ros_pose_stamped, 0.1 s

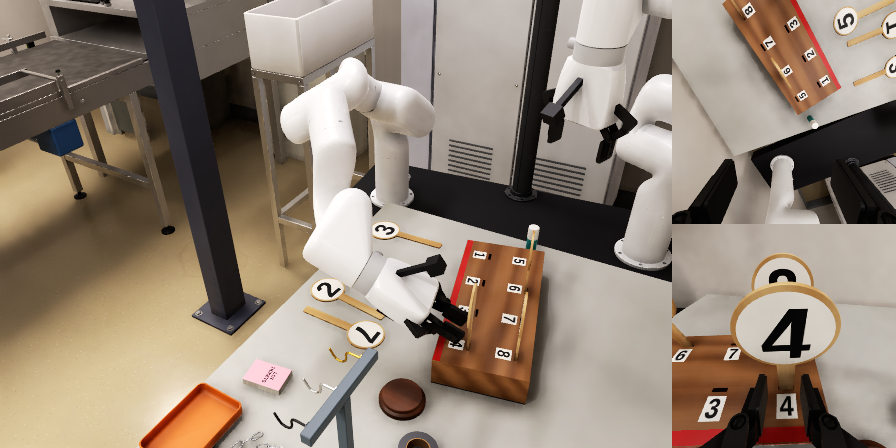R 655 49 924, -12 88 -45, 99 12 -2, 34. L 383 170 1158, 1 -2 -100, -43 -90 1, 89. Camera 1354 257 1628, -71 -43 -56, -48 87 -6
right_pose: {position: {x: 0.6554, y: 0.0491, z: 0.9244}, orientation: {x: -0.569, y: -0.635, z: -0.338, w: 0.398}}
right_gripper: {position: 0.0341}
left_pose: {position: {x: 0.3834, y: 0.1699, z: 1.1582}, orientation: {x: 0.975, y: -0.223, z: 0.005, w: 0.008}}
left_gripper: {position: 0.0890}

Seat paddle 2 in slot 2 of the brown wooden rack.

right_pose: {position: {x: 0.6550, y: 0.0327, z: 0.9301}, orientation: {x: -0.613, y: -0.587, z: -0.331, w: 0.412}}
left_pose: {position: {x: 0.3833, y: 0.1699, z: 1.1582}, orientation: {x: 0.975, y: -0.223, z: 0.005, w: 0.008}}
